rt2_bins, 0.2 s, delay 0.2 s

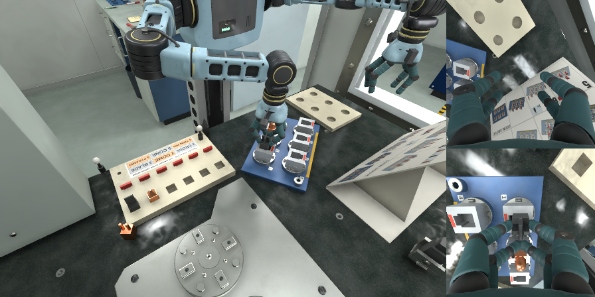R 481 -145 89, 0 -1 -100, -85 -52 1, 18, tips 19 -17 130, 19 17 131, -19 5 127, -19 -5 127. L 600 201 200, 0 0 -100, 66 75 0, 60, tips 19 38 131, 19 -38 131, -19 -38 131, -19 38 131. Base. Camera 819 -531 548, -59 39 -71, 57 82 -2

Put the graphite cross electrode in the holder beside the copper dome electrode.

0 128 128 128 128 128 128 210 128 118 131 128 143 134 128 137 132 128 119 132 128 128 128 128 128 128 119 128 128 128 128 128 128 128 128 128 128 128 128 128 128 128
